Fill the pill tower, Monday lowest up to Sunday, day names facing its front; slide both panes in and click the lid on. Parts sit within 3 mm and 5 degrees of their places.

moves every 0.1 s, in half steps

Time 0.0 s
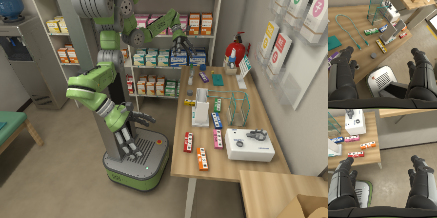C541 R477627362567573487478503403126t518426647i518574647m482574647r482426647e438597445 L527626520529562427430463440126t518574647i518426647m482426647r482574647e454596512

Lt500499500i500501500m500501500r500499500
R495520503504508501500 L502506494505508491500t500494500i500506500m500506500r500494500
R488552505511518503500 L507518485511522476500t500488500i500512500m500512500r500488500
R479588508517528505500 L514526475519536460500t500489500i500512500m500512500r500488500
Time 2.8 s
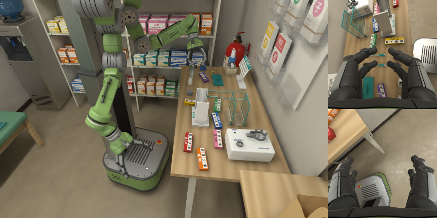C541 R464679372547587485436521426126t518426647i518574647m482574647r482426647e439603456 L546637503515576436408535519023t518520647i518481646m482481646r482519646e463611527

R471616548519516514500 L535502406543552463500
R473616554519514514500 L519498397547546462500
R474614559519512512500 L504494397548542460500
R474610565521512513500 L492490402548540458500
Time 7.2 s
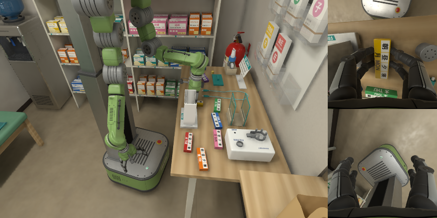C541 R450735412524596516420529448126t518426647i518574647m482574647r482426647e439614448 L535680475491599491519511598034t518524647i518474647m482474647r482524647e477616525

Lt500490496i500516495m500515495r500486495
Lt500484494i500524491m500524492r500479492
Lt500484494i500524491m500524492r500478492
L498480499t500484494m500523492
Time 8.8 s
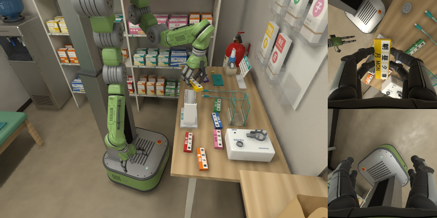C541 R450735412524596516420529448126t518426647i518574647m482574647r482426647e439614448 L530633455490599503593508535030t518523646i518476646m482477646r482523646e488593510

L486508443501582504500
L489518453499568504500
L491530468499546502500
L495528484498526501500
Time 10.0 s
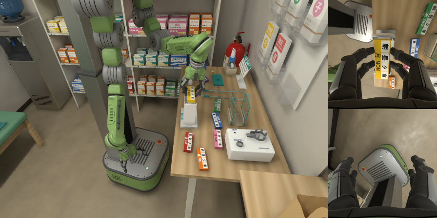C541 R450735412524596516420529448126t518426647i518574647m482574647r482426647e439614448 L528641446491599508599510489030t518523646i518476646m482477646r482523646e490597502

L499514502e499502502
L498520501e497504503
L498536501e496510505
L499550502
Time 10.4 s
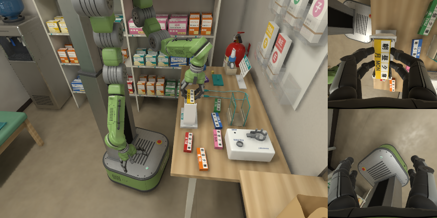C541 R450735412524596516420529448126t518426647i518574647m482574647r482426647e439614448 L528647446491599509599510489030t518523646i518476646m482477646r482523646e490598502

L499564502
L499572502
L499578502
L499576502
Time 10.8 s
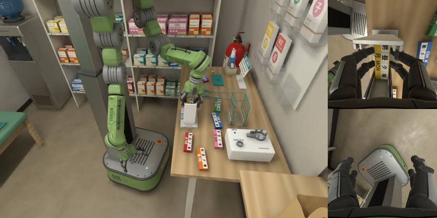C541 R450735412524596516420529448126t518426647i518574647m482574647r482426647e439614449 L528662446491599509599510489030t518523646i518476646m482477646r482523646e490604503

L498574501
L498570501
L499554502
L499534504t500488496i500517494m500517494r500483494
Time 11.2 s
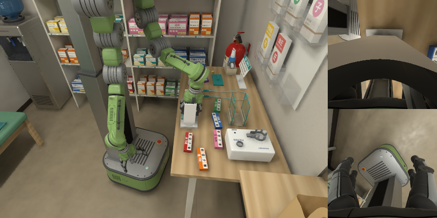C541 R450735412524596516420529448126t518426647i518574647m482574647r482426647e439614449 L528675446491599509599510489030t518523646i518476646m482477646r482523646e489607503

L499516502t500496499i500506499m500506499r500494499
L498508501t500501500i500499500m500499500r500501500
Lt500501500i500499500m500499500r500501500
Lt500502500i500499500m500499500r500502500
Lt500502500i500498500m500498500r500502500
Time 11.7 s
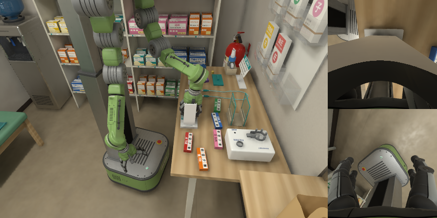C541 R450735412524596516420529448126t518426647i518574647m482574647r482426647e439614449 L528676446491599508599510489035t518525646i518474646m482474646r482525646e489608503

Lt500503500i500497500m500497500r500503500
Lr500504500
Li500499500m500499500
L499494502r500504501
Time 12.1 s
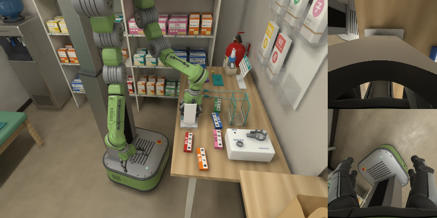C541 R450735412524596516420529448126t518426647i518574647m482574647r482426647e439614449 L528676446491599508599510489040t518528646i518471647m482472646r482526646e489608504

L499468502r500504501
L499434502r500501501
L500400500t500501500
L498380499t500503500i500498500m500498500r500501500
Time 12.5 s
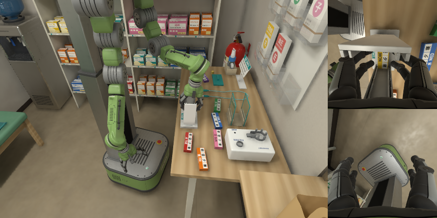C541 R450735412524596516420529448126t518426647i518574647m482574647r482426647e439614449 L528665446491599508599509489040t518528646i518471647m482472646r482529647e489606504

L499378498500500500500
L498390493496500499500
L495418475487502494500
L492446456478502489500m500499500
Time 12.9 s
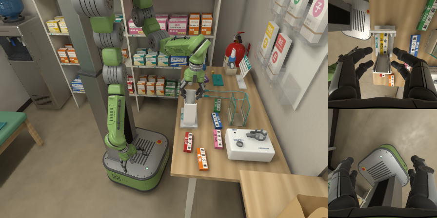C541 R450735412524596516420529448126t518426647i518574647m482574647r482426647e439614449 L528642442495600501599505488045t518531647i518470647m482470646r482530647e489598503

L487470431467502484500
L484482414460502481500
L482492401453504477500
L482498394447504475500
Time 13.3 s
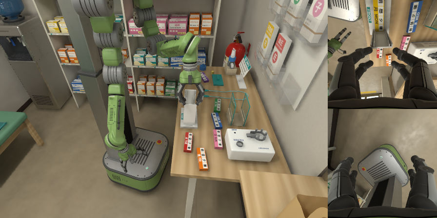C541 R450735412524596516420529448126t518426647i518574647m482574647r482426647e439614449 L525639423508596473598488487045t518531647i518470647m482470646r482530647e486604503

L484500393446502473500
L485500397447502474500
L488502417457502476500
L490500443468502482500
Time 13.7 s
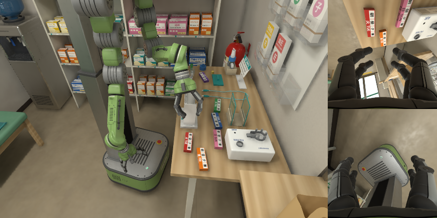C541 R450735412524596516420529448126t518426647i518574647m482574647r482426647e439614449 L523639403522581445595469493045t518531647i518470647m482470646r482531647e481609506

L494500471482502490500
hold
hold
hold
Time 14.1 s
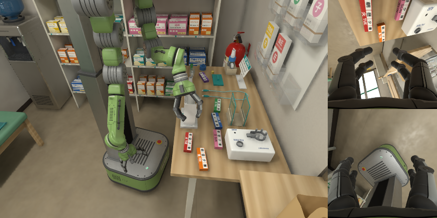C541 R450735412524596516420529448126t518426647i518574647m482574647r482426647e439614449 L523639401524577441594466494045t518531647i518470647m482470646r482530647e480610507

hold
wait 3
R500504500 L499504502
R500516500e501518498 L499516502e499516502
R499534502e500534500 L499534502e499532502
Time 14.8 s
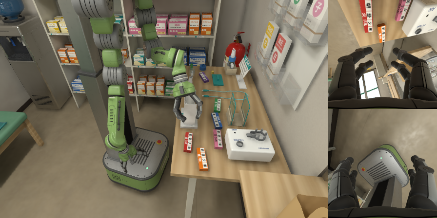C541 R450738412524596516420529448126t518426647i518574647m482574647r482426647e439615448 L523641401524577441594466494045t518531647i518470647m482470646r482530647e480611507

R499544504e500544500 L497546503e499544502
R499544502e501544498 L499544502e499544502
R500536500e501540504 L499534502e500542500
R499520502e500526506 L499518502
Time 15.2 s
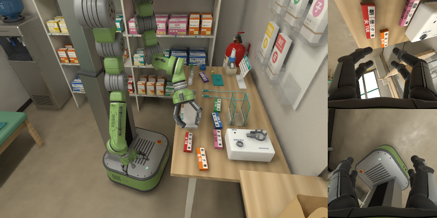C541 R450746412524596516420529448126t518426647i518574647m482574647r482426647e439624448 L523650401524577441594466494045t518531647i518470647m482470646r482530647e480620507

R499504502
hold
hold
hold
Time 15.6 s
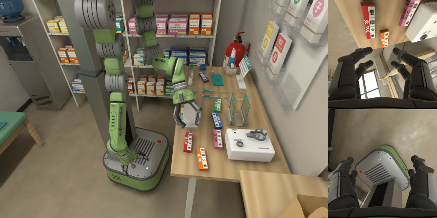C541 R450746412524596516420529448126t518426647i518574647m482574647r482426647e439625449 L523650401524577441594466494045t518531647i518470647m482470646r482530647e480621507

L500508500510498503500
L500516500519498508500
L501524498526500510500
L501528498532500512500
